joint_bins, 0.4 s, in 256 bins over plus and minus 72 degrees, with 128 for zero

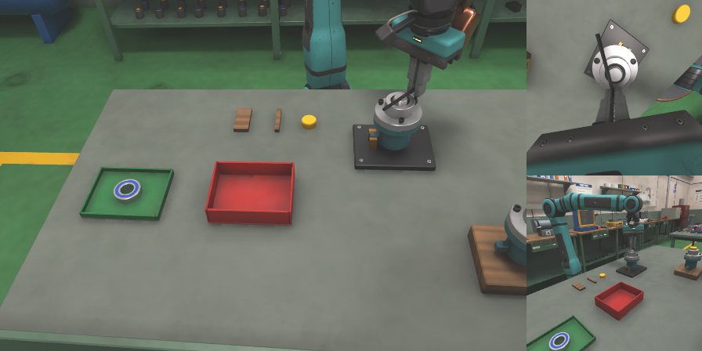R joints -24 -16 111 1 85 -115, 457 177 139, 0 1 -100, -65 -76 0, 4. Camera 1178 55 662, -67 -16 -73, -16 98 -7

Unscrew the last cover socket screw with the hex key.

127 128 128 127 128 56 1
